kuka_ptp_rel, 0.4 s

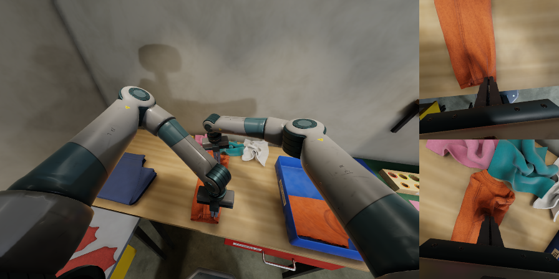R joints 84 0 -103 67 -93 82 57, 654 54 67, 0 -12 -99, 20 -97 12, 2. L joints 94 13 -122 128 -108 64 -62, 387 34 49, 0 0 -100, 0 -100 0, 4. Torso joints 743. Base. Camera 141 15 676, 75 12 -65, 16 -99 0

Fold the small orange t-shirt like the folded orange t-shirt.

R: PTP_REL {A1 0.04, A2 7.08, A3 0.89, A4 11.12, A5 -1.45, A6 -2.48, A7 7.18}
R: GRIP(1.1)
L: PTP_REL {A1 -0.36, A2 -3.62, A3 1.84, A4 -2.06, A5 1.79, A6 0.82, A7 1.17}
L: GRIP(5.2)
SET_torso({t1 -0.9})
